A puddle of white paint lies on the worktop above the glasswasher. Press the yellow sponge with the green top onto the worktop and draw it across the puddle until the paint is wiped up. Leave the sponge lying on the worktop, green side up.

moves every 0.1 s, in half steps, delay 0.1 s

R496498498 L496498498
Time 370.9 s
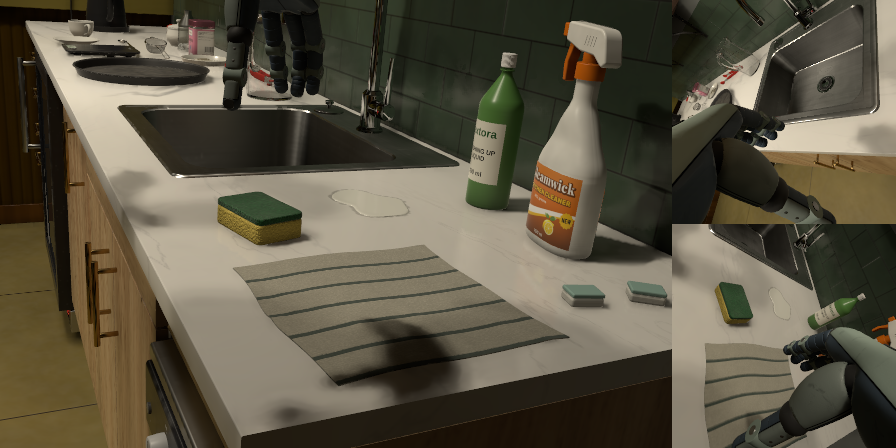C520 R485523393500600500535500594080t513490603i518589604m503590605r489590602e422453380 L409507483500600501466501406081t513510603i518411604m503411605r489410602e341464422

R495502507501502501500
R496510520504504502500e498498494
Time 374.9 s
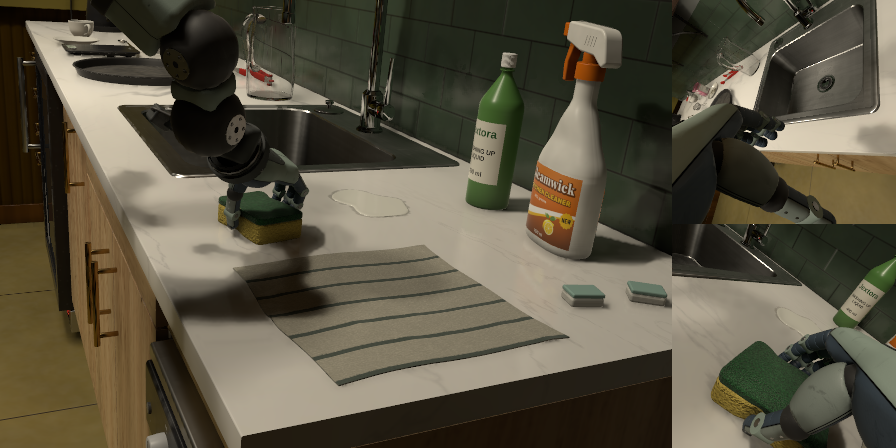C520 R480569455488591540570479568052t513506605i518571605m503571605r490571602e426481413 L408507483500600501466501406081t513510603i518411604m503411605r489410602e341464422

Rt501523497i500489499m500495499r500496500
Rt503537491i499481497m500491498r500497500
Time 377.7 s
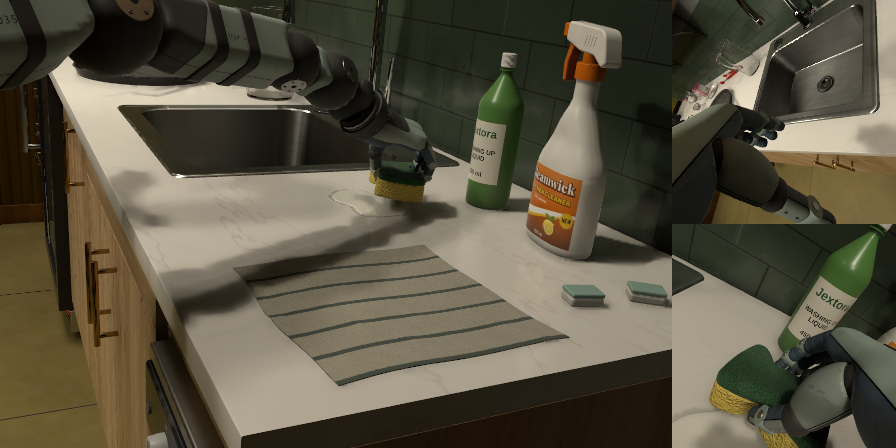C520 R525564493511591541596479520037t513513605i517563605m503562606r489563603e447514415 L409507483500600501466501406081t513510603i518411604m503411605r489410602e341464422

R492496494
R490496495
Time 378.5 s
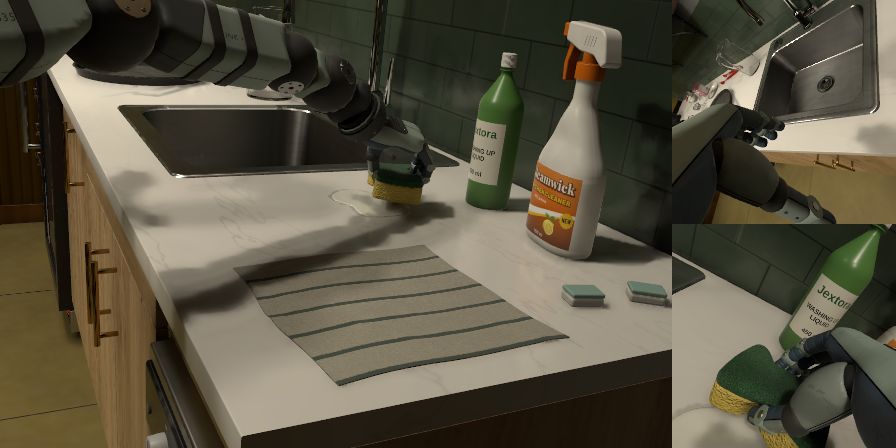C520 R525566493511591541596479520037t513513605i517563605m503562606r489563603e446515415 L409507483500600501466501406081t513510603i518411604m503411605r489410602e341464422

R495526497
R490516495
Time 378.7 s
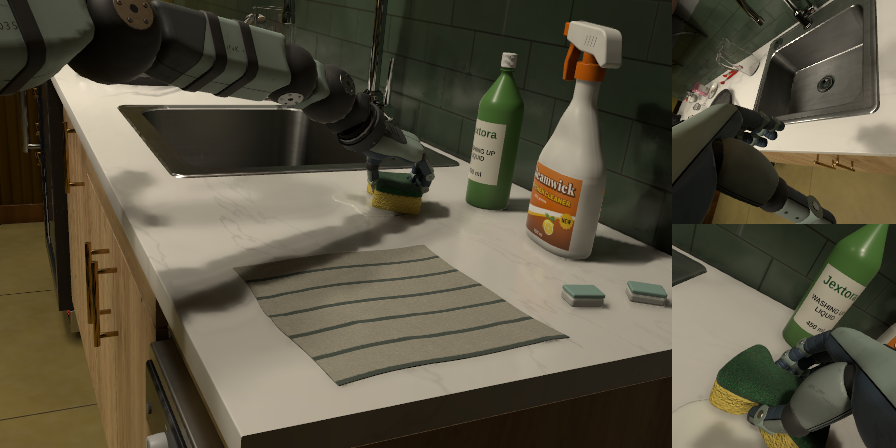C520 R525569493511591541596479520037t513513605i517563605m503562606r489563603e447517415 L409507483500600501466501406081t513510603i518411604m503411605r489410602e341464422

R483508493
R476504494
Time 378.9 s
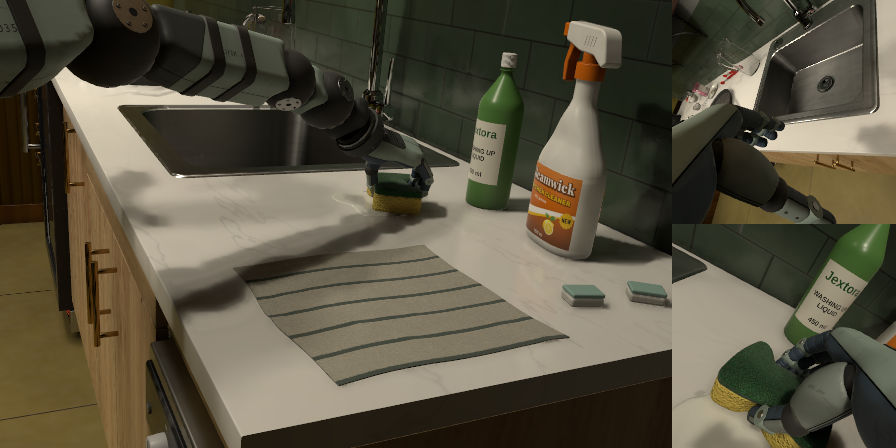C520 R524570492512590541596479520038t513513605i517564605m503562605r489563603e445516416 L409507483500600501466501406081t513510603i518411604m503411605r489410602e341464422

R469504493r500499499
R461504492
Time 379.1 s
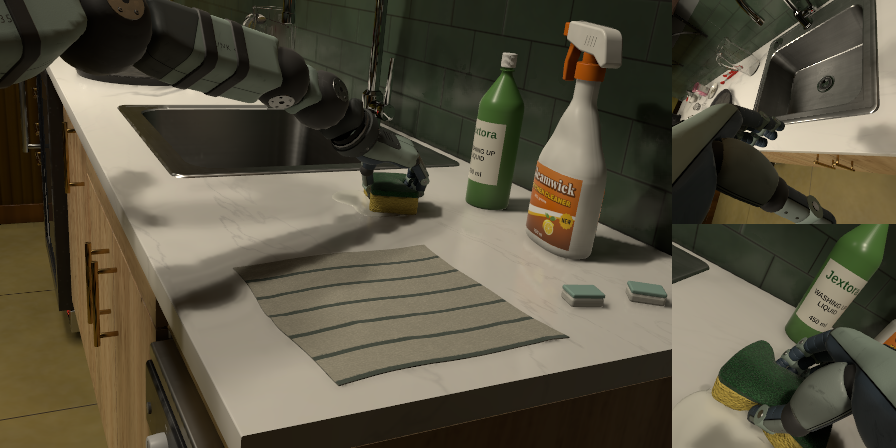C520 R521570492512590541596479520038t513513605i517564605m503563606r489564602e443513417 L409507483500600501466501406081t513510603i518411604m503411605r489410602e341464422

R456502493
R452502492r500499500
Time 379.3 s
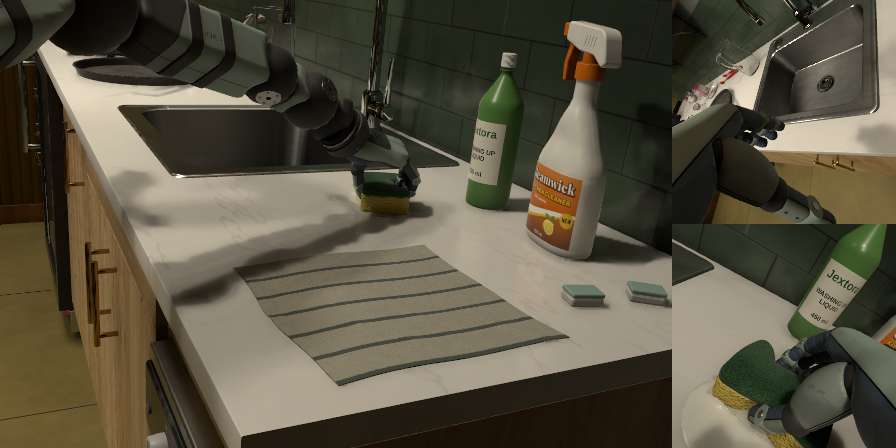C520 R517570491512590541596479520038t513513605i517564605m503563606r489565602e439509419 L409507483500600501466501406081t513510603i518411604m503411605r489410602e341464422

R452502492r501500500e458480516
R452502492
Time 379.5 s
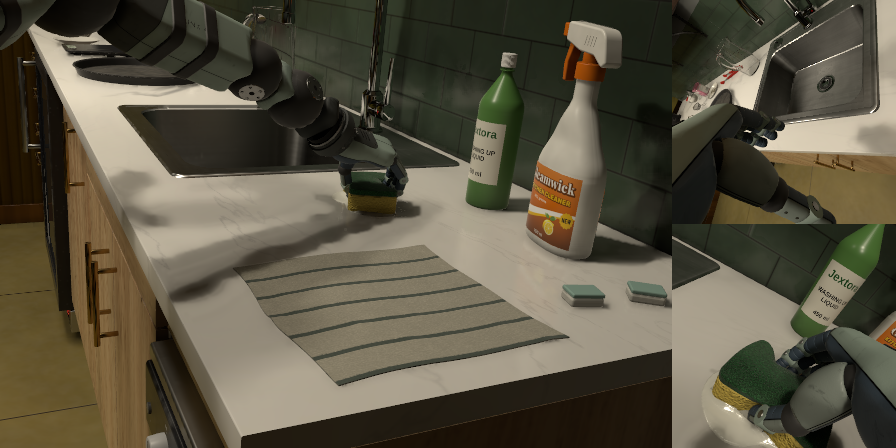C520 R513570491512590541596479520038t513513605i517564605m503563606r490566602e434506421 L409507483500600501466501406081t513510603i518411604m503411605r489410602e341463422

R452504492
R451504490r499500500
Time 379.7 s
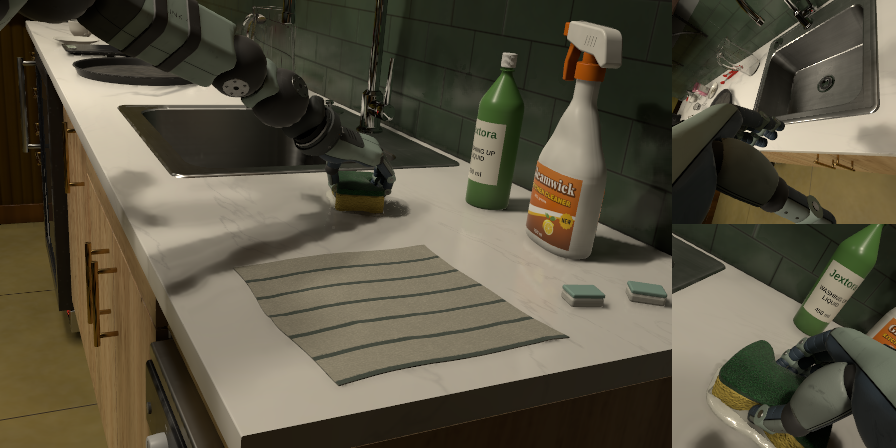C520 R509570490512590541596479520038t513513605i517564605m503563606r490566602e429503422 L408507483500600501466501406081t513510603i518411604m503411605r489410602e341463422

R451502490
R452502492
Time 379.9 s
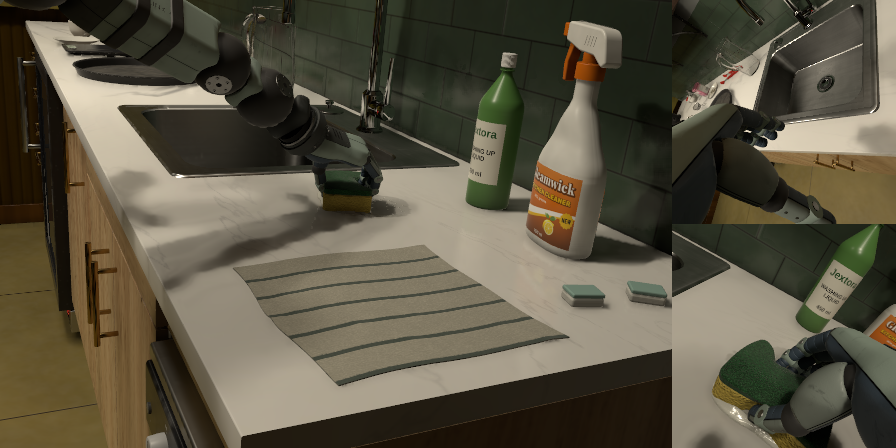C520 R505570489512590541596479520038t513513605i517564605m503563606r489567602e425501422 L409507483500600501466501406081t513510603i518411604m503411605r489410602e341463422

R452504492
R452504492
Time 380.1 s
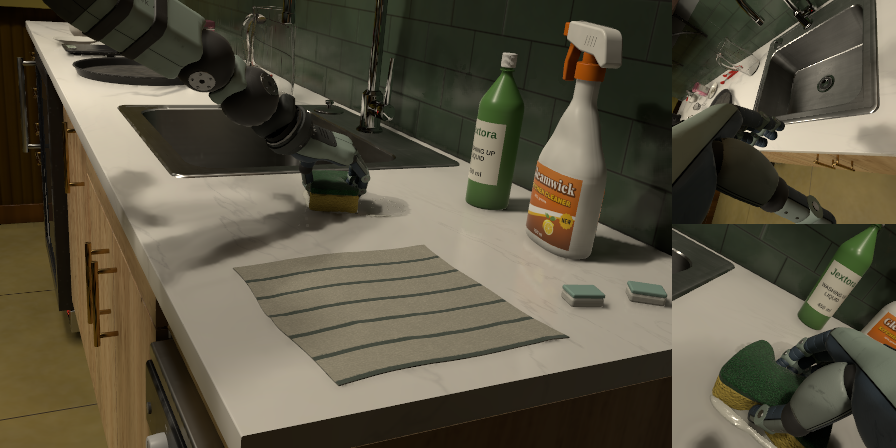C520 R499570489512590541596479520038t513513605i517564605m503563606r489567602e422499423 L409507483500600501466501406081t513510603i518411604m503411605r489410602e341463422

R455500495
R472478501
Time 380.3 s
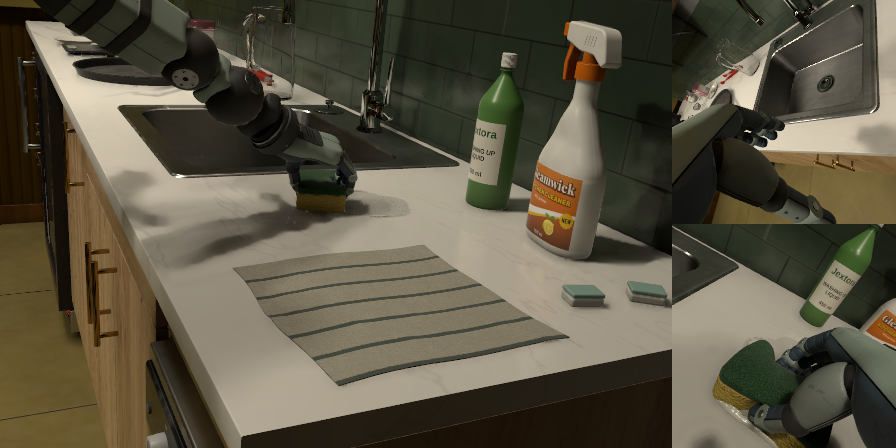C520 R496570488512590541596479520038t513513605i517564605m503563606r489567602e418497423 L409507483500600501466501406081t513510603i518411604m503411605r489410602e341463422

R495456510
R533454522
